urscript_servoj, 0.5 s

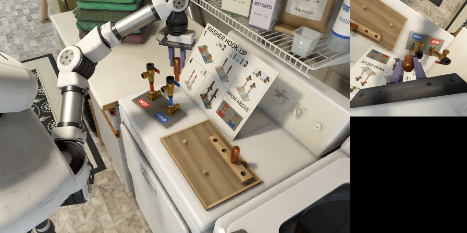R joints -60 115 67 78 67 115 120, 726 134 1184, 1 -1 -100, -51 86 -1, 26. Torso joints 594. Base. Camera 200 -500 1730, 45 56 -70, 78 -63 0
servoj([-1.0468, 2.0135, 1.1761, 1.3666, 1.1696, 2.0015, 2.1005])
rq_move(196)
set_torso([0.594])
set_base([0.000, 0.000, 0.0000])

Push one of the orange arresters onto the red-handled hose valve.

servoj([-1.1473, 2.0629, 1.2734, 1.1424, 1.2018, 2.0088, 2.4454])
rq_move(254)
set_base([0.000, 0.000, -0.0001])
